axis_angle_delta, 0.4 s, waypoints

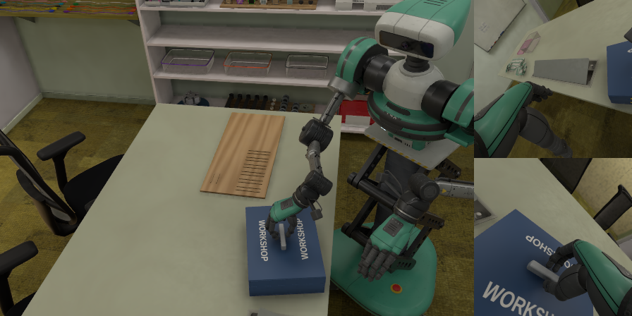R 590 -16 104, 1 0 -100, 80 -61 1, 21, tips 15 29 125, 24 65 125, 7 65 126, -10 43 56, -22 42 51. L 547 295 245, 1 0 -100, -100 0 -1, 96, tips 15 12 123, 21 -106 124, 4 -106 125, -13 -107 122, -28 -104 102. Base. Camera 1240 693 1196, -45 -64 -63, -79 61 -6

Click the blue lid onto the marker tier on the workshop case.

right position: 0.1 -1.0 6.6; gripper: 6.8; thumb: 0.0 -2.5 0.0; index: 0.0 2.5 0.0; middle: 0.0 2.4 0.0; ring: 0.1 -0.3 0.8; little: 0.1 -0.3 0.7
left position: 0.0 0.0 0.0
base: 0.0 0.0 0.0
